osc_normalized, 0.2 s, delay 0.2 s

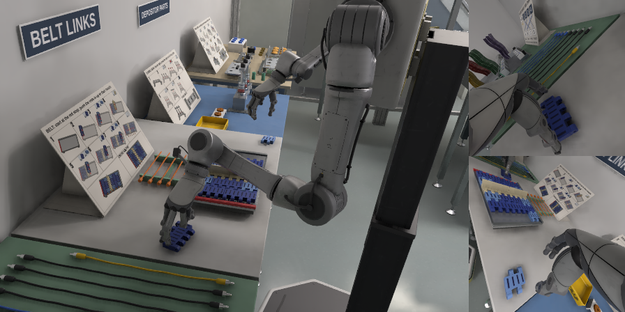R 453 -306 114, 0 0 -100, 64 77 0, 61, tips 12 12 134, 26 89 136, 7 89 135, -11 43 71. L 409 387 42, 0 3 -100, 2 -100 -3, 104, tips 9 10 133, 26 -111 135, 7 -113 136, -11 -43 71. Base. Camera -55 1087 729, 36 -80 -48, -90 -44 6

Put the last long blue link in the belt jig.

[0.000, 0.000, 0.000, 0.000, 0.000, 0.000, -0.19, 0.000, 0.000, 0.000, 0.000, 0.000, 0.000, 0.000, 0.000, 0.000, 0.000, 0.000, 0.000, 0.000, -0.001, -0.039, 0.000, 0.000, 0.000, -1.00, 0.000, 0.000, 0.000, 0.000, 0.000, 0.000, 0.000, 0.000, 0.000, 0.000, 0.000, 0.000, 0.000, 0.000, 0.000]
